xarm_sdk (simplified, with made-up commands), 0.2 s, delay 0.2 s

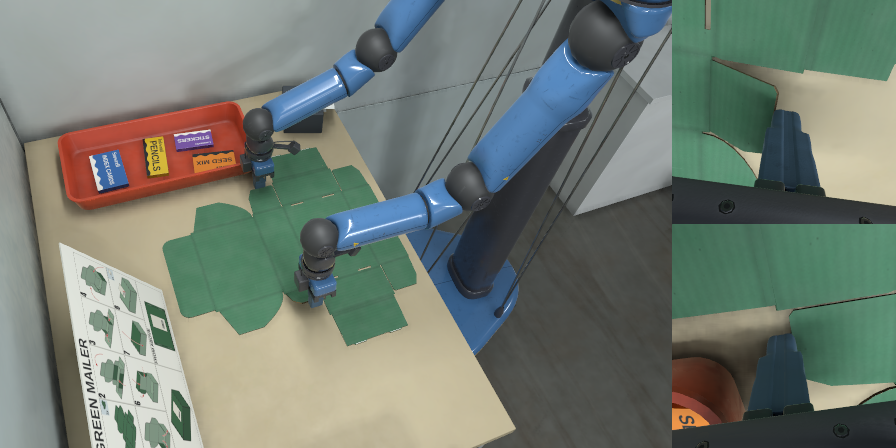R 577 -149 792, 0 -6 -100, -7 100 -6, 0. L 545 250 841, -1 6 -100, -8 99 6, 0. Base. Camera 795 851 1996, -25 -55 -80, -95 31 8
right.set_servo_cartesian([576.7, -149.3, 792.5, -176.6, -0.2, -175.8])
right.set_gripper_position(0)
left.set_servo_cartesian([545.2, 249.6, 841.0, 176.6, -0.1, -175.4])
left.set_gripper_position(0)
base.move(0.0, 0.0, 0.0)

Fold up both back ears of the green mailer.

right.set_servo_cartesian([576.8, -149.5, 789.2, -177.2, -0.4, -175.7])
right.set_gripper_position(5)
left.set_servo_cartesian([550.0, 206.5, 857.4, 180.0, 0.1, -175.4])
base.move(0.0, 0.1, 0.0)
